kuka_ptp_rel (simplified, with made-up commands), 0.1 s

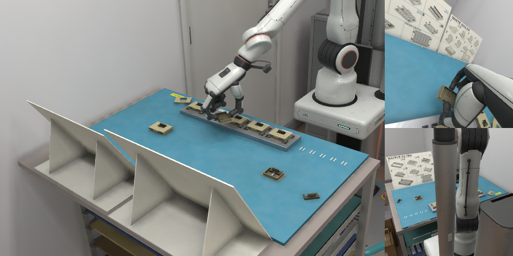R joints 23 -5 134 -24 16 22, 521 -187 83, 3 -1 -100, 86 -51 3, 23, tips 24 36 155, 24 97 156, 9 64 89, -14 61 79, -31 60 72. Torso joints 427. Base. Camera 1663 765 904, -62 -60 -50, -66 74 -7

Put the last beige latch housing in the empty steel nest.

PTP_REL {A1 1.02, A2 -0.07, A3 -0.04, A4 4.36, A5 0.09, A6 -6.25}
GRIP(7.6)
